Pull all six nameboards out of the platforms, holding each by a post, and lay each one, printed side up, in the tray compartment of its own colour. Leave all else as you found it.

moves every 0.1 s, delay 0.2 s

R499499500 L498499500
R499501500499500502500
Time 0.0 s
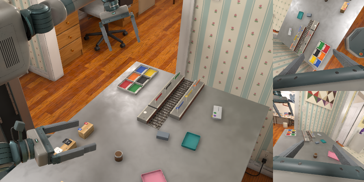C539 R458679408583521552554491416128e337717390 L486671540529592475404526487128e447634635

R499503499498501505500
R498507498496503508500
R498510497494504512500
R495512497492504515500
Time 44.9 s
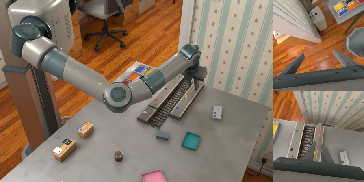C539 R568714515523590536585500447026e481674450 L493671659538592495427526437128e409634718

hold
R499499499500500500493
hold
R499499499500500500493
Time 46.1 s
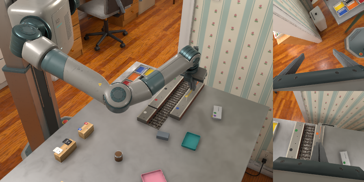C539 R568715516522590536585500447002e481675450 L493671659538592495427526437128e409634718

R500492501496500502504
R500488500497500502500
R499483500
R498479501
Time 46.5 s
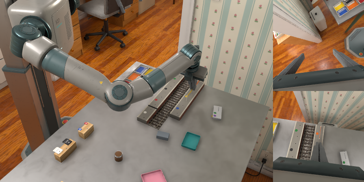C539 R568714516521592534585500447002e483673452 L493671659538592495427526437128e409634718

R493475507502501502500
R487474515505502505500
R478479527509503510500
R471485536512503514500
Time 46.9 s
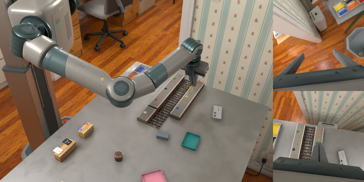C539 R567707517519592533585502447002e485668453 L493671659538592495427526437128e409634718

R466491542514504516500e503513517
R464496544514504516500e500519517
R464500545514504516500e498523517
R464502544514504516500e496524516
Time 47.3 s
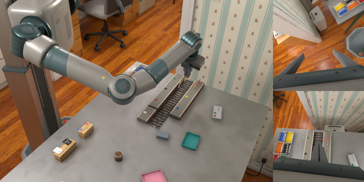C539 R558702529506589545580522445002e485671457 L493671659538593495427526437128e409634718

R464505544514505517500e494528517
R464507544515505516500
R464510544515505516500
R465512543515504516500
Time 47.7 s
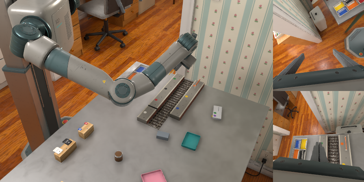C539 R546703545493581558571545446002e483680462 L493671659538592495427526437128e409634718

R467514540513504515500
R471515536512504513500
R476516530510503511500
R481516522508502508500
